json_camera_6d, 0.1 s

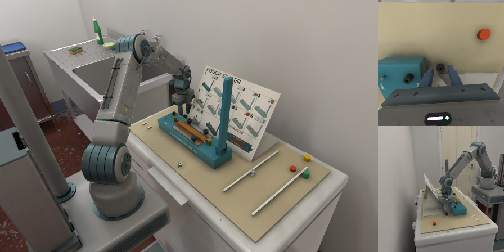R -21 -64 1329, 6 81 58, 71 -44 54, 37. Base. Camera 764, -6 -81 -58
{"arm": {"position": [-0.021, -0.064, 1.329], "rotation": [-0.697, -0.381, 0.607, 0.715, -0.443, 0.541], "gripper": 0.037}, "base": [0.000, 0.000, 0.000]}

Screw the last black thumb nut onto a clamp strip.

{"arm": {"position": [-0.021, -0.057, 1.333], "rotation": [-0.697, -0.382, 0.607, 0.714, -0.444, 0.541], "gripper": 0.037}, "base": [0.000, 0.000, 0.000]}
